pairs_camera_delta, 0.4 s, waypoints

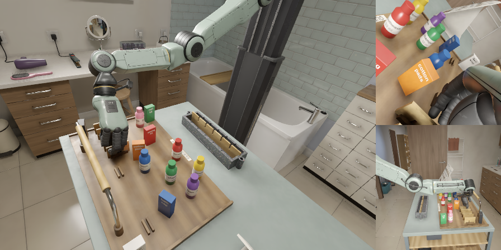R -253 68 630, -31 83 46, 59 55 -59, 17, tips 19 38 149, 30 74 150, 8 74 150, -14 48 80. Base. Camera 527, 12 -79 -61

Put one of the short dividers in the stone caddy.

position x=+0 y=+0 z=+0 rotation rx=+0.1 ry=+0.0 rz=+0.0 grip=-7 thumb thumb_x=+0 thumb_y=+5 thumb_z=+0 index index_x=+0 index_y=-3 index_z=+0 middle middle_x=+0 middle_y=-4 middle_z=+0 ring ring_x=+0 ring_y=+0 ring_z=+0 | base forward=+0 left=+0 turn_left=+0.0
